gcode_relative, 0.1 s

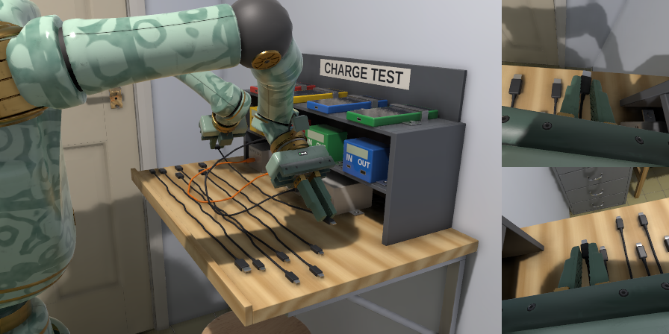R 534 -273 62, 3 -77 -64, -100 -4 0, 11. L 552 236 62, 13 75 -65, 99 -17 1, 15. Base. Camera 101 -855 372, 43 85 -30, 89 -45 -1

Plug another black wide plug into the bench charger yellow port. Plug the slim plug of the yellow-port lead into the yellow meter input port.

T1 G91 G1 X-18.7 Y1.8 Z14.8 A0.2 B0.1 C2.9 S0.0
T2 G91 G1 X-20.2 Y-2.0 Z14.7 A0.1 B0.3 C-2.6 S0.1
